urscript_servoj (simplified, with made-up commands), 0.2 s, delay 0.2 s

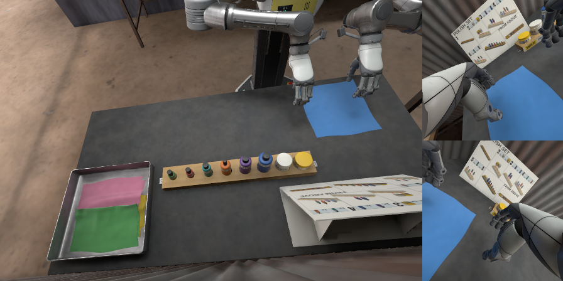R joints 92 56 -76 107 -115 76 -105, 624 -103 125, 2 0 -100, 100 0 2, 66, tips 12 10 134, 25 91 135, 6 92 135, -11 93 132. L joints 67 45 -55 125 47 -99 81, 625 94 125, 3 -1 -100, -100 0 -3, 65, tips 12 -10 134, 25 -92 135, 6 -92 135, -11 -92 132. Torso joints 631. Base. Camera 1145 -406 759, -50 -7 -86, 8 99 -12
right: servoj([1.6056, 0.9838, -1.3273, 1.8589, -2.0010, 1.3192, -1.8402])
right: rq_move(93)
right: set_thumb([0.012, 0.010, 0.134])
right: set_index([0.025, 0.091, 0.135])
right: set_middle([0.006, 0.092, 0.135])
right: set_ring([-0.011, 0.093, 0.132])
left: servoj([1.1744, 0.7915, -0.9607, 2.1757, 0.8120, -1.7362, 1.4147])
left: rq_move(95)
left: set_thumb([0.012, -0.010, 0.134])
left: set_index([0.025, -0.092, 0.135])
left: set_middle([0.006, -0.092, 0.135])
left: set_ring([-0.011, -0.092, 0.132])
set_torso([0.631])
set_base([0.000, 0.000, 0.0000])

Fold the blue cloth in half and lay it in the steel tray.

right: servoj([1.6048, 0.9848, -1.3271, 1.8587, -2.0008, 1.3178, -1.8411])
right: set_middle([0.006, 0.093, 0.135])
left: servoj([1.1753, 0.7902, -0.9615, 2.1746, 0.8119, -1.7369, 1.4147])
left: rq_move(94)
left: set_thumb([0.012, -0.011, 0.134])
left: set_index([0.025, -0.091, 0.135])
set_base([-0.012, 0.056, 0.0001])
